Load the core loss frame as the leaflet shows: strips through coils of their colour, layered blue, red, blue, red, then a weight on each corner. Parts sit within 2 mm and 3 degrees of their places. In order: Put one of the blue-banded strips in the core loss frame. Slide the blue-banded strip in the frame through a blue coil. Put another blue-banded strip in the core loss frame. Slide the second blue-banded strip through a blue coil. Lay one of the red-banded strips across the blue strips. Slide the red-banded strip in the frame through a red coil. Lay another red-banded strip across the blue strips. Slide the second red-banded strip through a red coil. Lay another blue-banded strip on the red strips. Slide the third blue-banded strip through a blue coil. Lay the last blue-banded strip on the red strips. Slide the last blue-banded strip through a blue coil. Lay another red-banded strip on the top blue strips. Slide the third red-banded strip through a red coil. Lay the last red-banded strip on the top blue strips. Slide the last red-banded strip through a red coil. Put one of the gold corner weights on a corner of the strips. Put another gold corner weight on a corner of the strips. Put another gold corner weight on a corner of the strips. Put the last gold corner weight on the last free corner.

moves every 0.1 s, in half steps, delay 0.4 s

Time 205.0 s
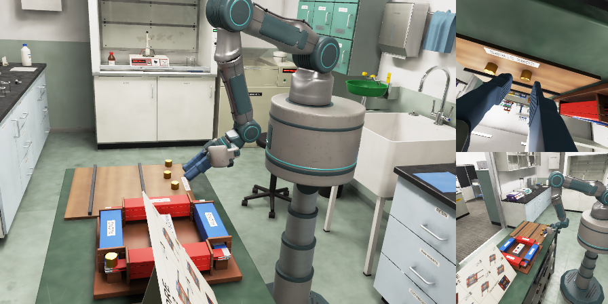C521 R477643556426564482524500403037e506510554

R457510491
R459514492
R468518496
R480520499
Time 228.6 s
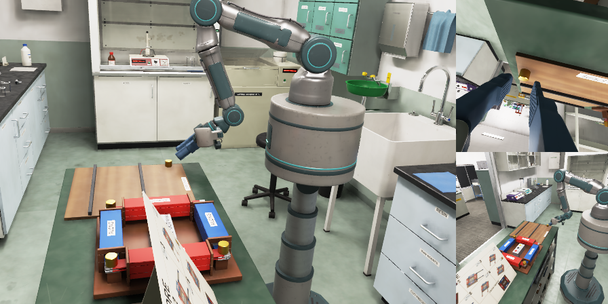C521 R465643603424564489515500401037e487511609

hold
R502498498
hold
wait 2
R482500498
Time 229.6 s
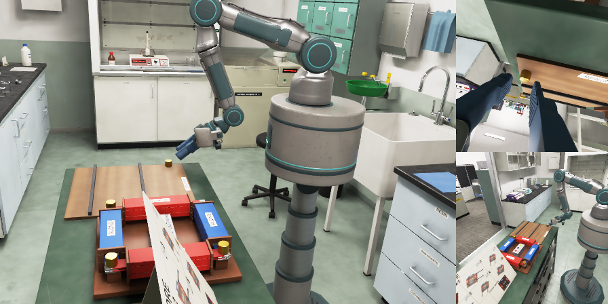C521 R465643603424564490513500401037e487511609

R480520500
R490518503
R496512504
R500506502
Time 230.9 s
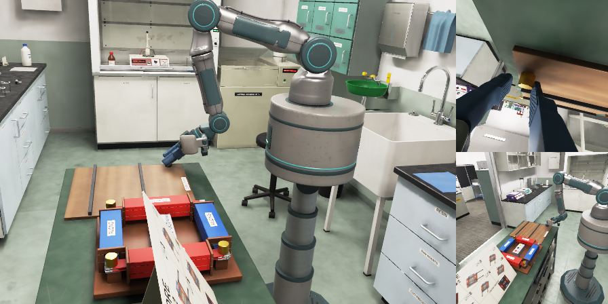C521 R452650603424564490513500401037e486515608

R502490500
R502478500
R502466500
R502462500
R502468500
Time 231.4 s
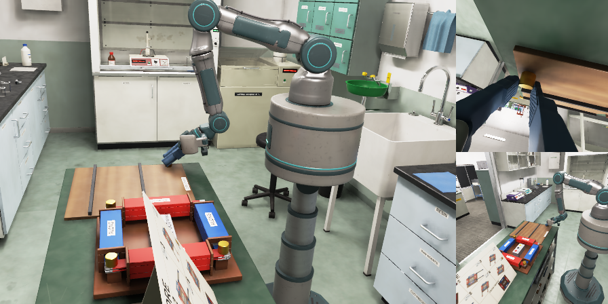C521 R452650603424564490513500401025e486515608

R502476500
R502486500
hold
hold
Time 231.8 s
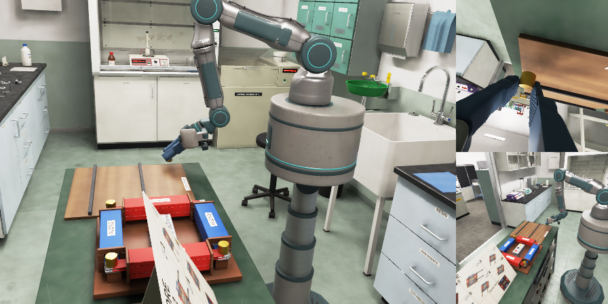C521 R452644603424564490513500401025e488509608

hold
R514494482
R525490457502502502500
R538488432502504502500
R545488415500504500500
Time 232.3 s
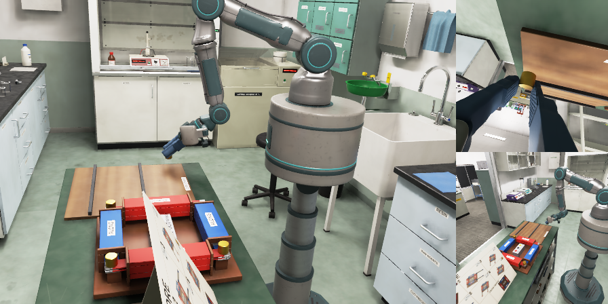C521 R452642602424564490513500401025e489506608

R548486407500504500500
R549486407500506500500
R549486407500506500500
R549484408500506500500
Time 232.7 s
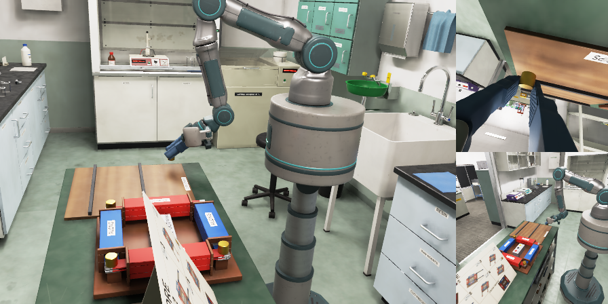C521 R457640594424564491512500401025e490506597

R548484408
R550486410500504500500
R549486409500506500500
R549484407500506500500
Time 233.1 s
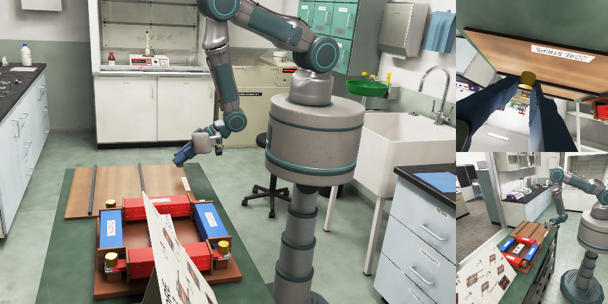C521 R467638574424564494508500400025e500504569

R549484407500504500500
R549486408500504500500
R547486408498504500500
R548484408498504500500
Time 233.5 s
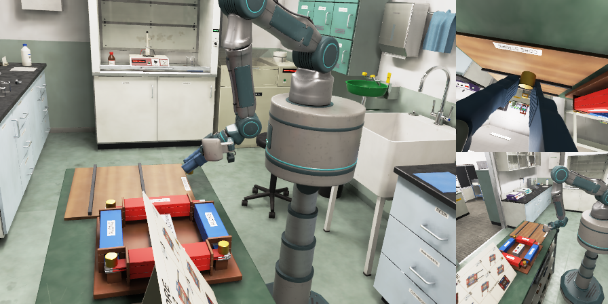C521 R477635554423564497504500400025e518500546

R549484409500504500500
R550486410500504500500
R544486418500504500500
R536488432498504500500
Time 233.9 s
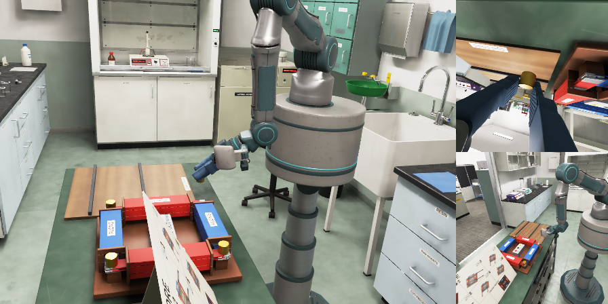C521 R487633534423564500500500400025e537497533

R524490454
R515494475500500500500
R508496492
hold
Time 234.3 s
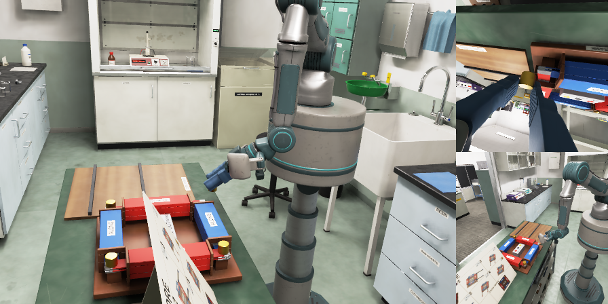C521 R497630514423564503496501400025e553495526

hold
hold
hold
hold
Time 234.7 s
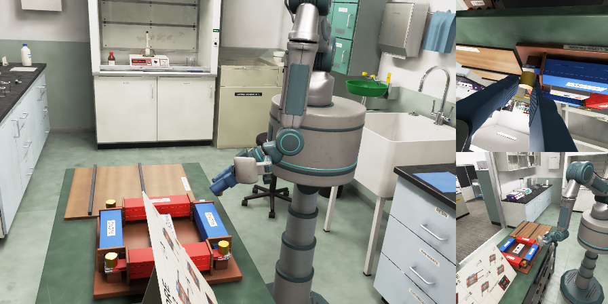C521 R500629507423564504495500400025e557495525

R502496504
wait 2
R502496502
hold
R500496502
R484498503
R466500503
R456502503
R454504504
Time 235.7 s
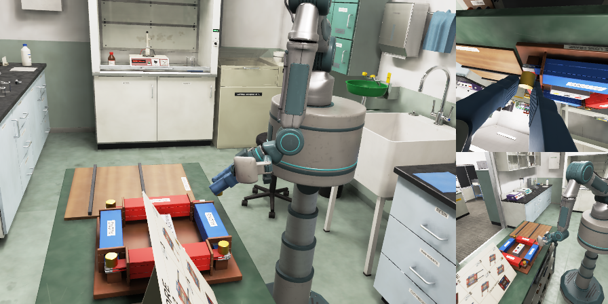C521 R500629507423564504495500400025e557495525

R466512503
R482520502498500500500
R494524502
R498520502
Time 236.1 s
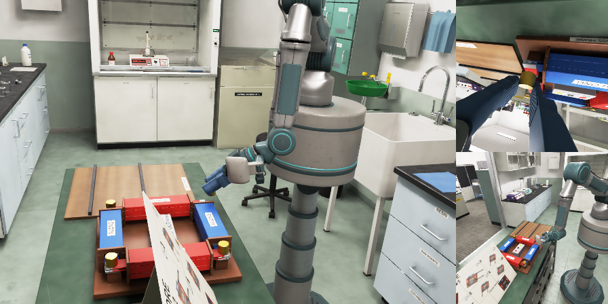C521 R494630508423564504495500400025e552496526

R502516502500500500500
R502508502
R502502502
hold
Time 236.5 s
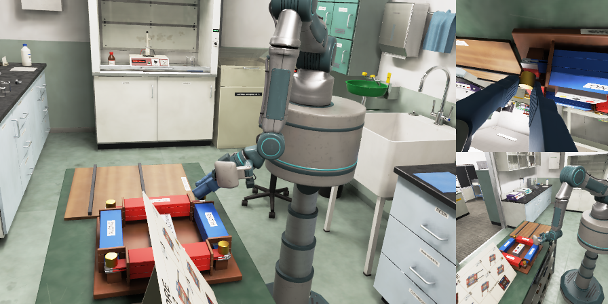C521 R488634508423564503495499400025e547500526

hold
R502500502500500500510
R502500502500500500506
hold
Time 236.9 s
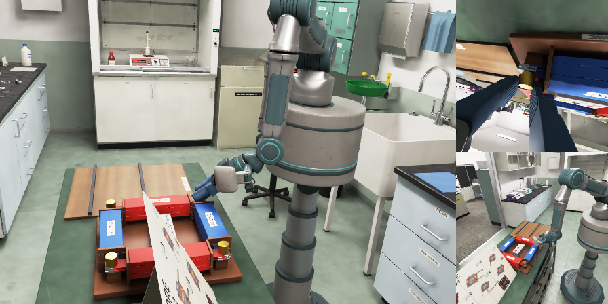C521 R488637508423564503495500400025e547503525

hold
R504490502
R506478500
R512468499
R524462499
R538462500
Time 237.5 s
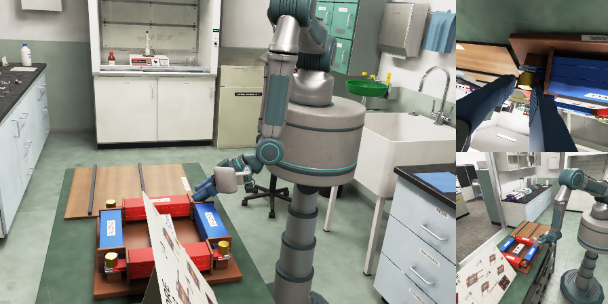C521 R488637508424564504495500400031e547503525

R550468499
R550478499
R536486500
R518494503
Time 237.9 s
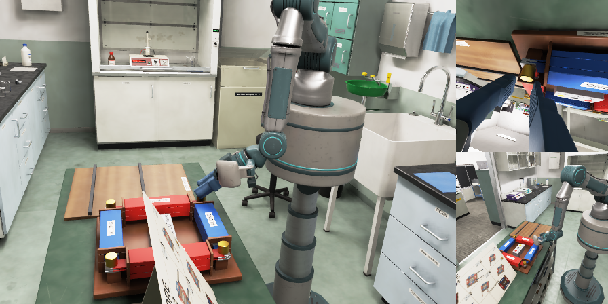C521 R490632507424564503495499400031e549498526

R508496501
hold
hold
hold
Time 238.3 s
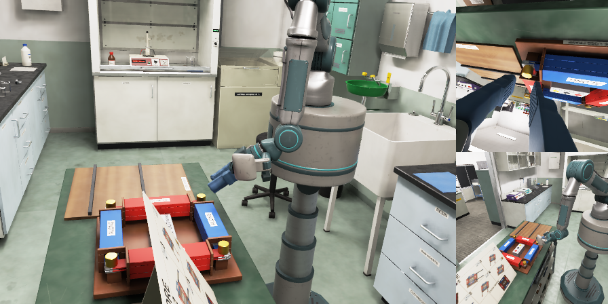C521 R500627507424564503495499400031e557493526

R516486507500500502530
R535474512500500504500
R555462517500500506500
R569454520500500506500
R575448522500502508500
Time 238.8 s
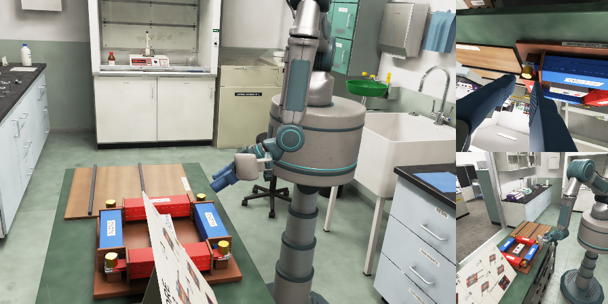C521 R500627507424564503495500400031e557493526

R574448521501502508500
R564456519500500506500
R550464518501500506500
R533476513
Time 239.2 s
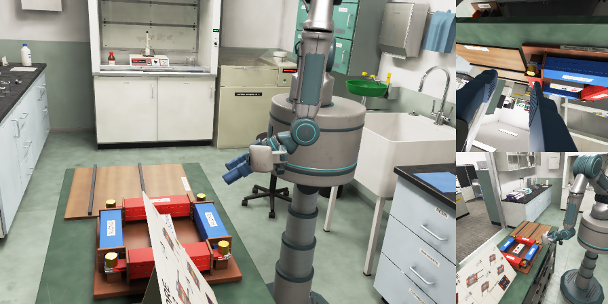C521 R511620509421562503495499400061e567487527

R519486506
R506492503
hold
hold
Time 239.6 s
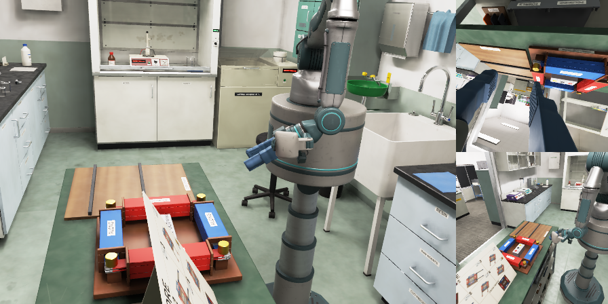C521 R524611513418558503496499400061e579480530

hold
R502498502
hold
hold
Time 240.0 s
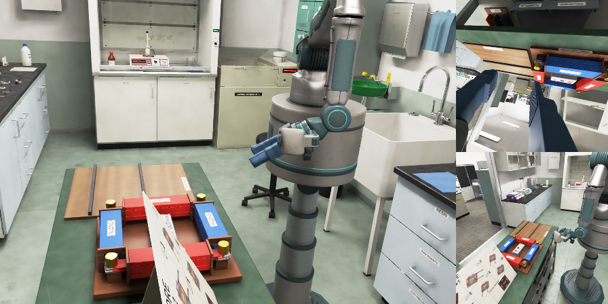C521 R527609514418557504495499400061e581479531

hold
hold
hold
hold
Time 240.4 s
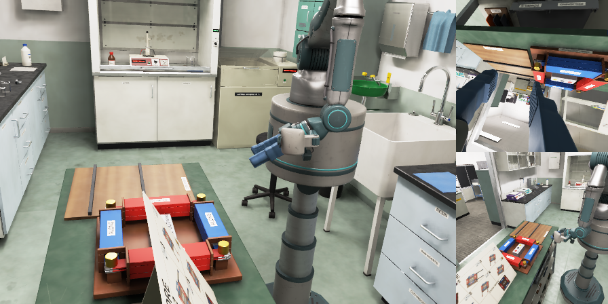C521 R527609514418557504495500400061e581479531

hold
hold
hold
hold
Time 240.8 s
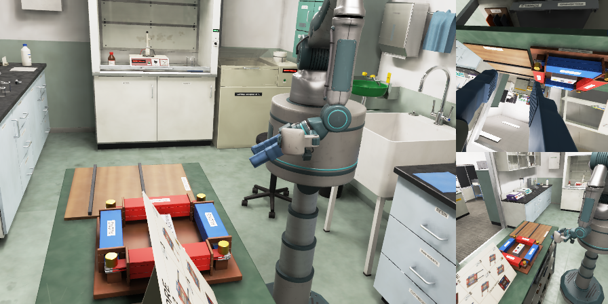C521 R527609514418557504495500400061e581479531

done
